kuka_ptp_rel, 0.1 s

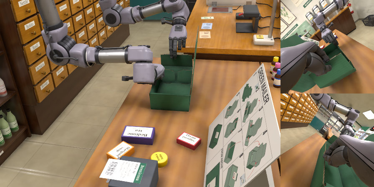R joints -1 -5 95 57 -92 -87, 361 -42 924, 0 42 -91, 0 91 42, 0, tips 15 50 121, 21 55 126, 5 49 123, -12 43 56, -28 41 51. L joints 7 5 100 57 -98 -75, 422 139 977, 0 -25 -97, -4 97 -25, 3, tips 15 -39 124, 21 -57 126, 5 -56 126, -12 -42 57, -28 -39 51. Torso joints 641. Base. Camera 622 -1111 1504, -25 83 -49, 97 25 -6

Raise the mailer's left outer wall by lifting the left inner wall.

L: PTP_REL {A1 -0.06, A2 1.37, A3 -0.61, A4 1.72, A5 0.65, A6 -0.43}
L: GRIP(11.6)
L: SET_thumb({thumb_x -0.1, thumb_y 5.0, thumb_z 0.2})
L: SET_index({index_x 0.5, index_y -4.7, index_z -0.9})
L: SET_middle({middle_x 0.0, middle_y -4.3, middle_z -0.3})
L: SET_ring({ring_x 0.1, ring_y 0.5, ring_z 2.0})
L: SET_little({little_x -0.1, little_y 1.0, little_z 2.3})
